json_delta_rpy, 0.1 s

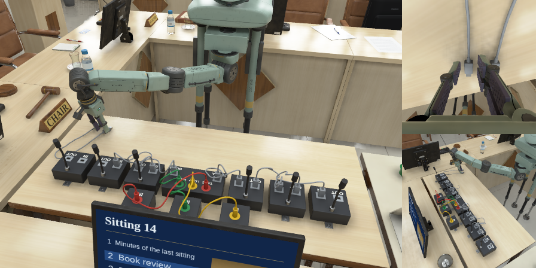R 684 -440 36, -21 10 -97, -41 -91 0, 32. Base. Camera 1696 160 827, -79 -14 -60, -19 98 1

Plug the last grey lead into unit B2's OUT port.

{"arm": {"position": {"x": -0.3, "y": -0.2, "z": -4.4}, "rotation": {"roll": 0.0, "pitch": 0.2, "yaw": 0.1}, "grip": 0.00}}
